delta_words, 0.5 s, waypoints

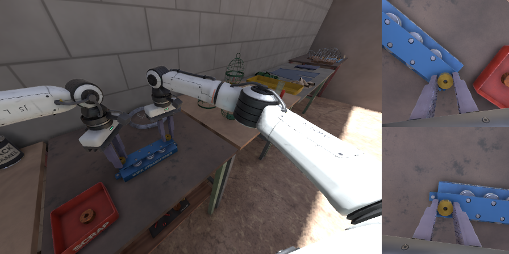R -104 383 424, 0 100 -1, -78 0 -63, 29. L -258 384 295, 0 100 0, -3 0 -100, 30. Base. Camera 1307, 0 61 79, 100 0 0

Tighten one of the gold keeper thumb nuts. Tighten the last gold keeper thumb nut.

R away 1 cw 60 close 6 L left 1 down 1 cw 59 close 8 B500500500
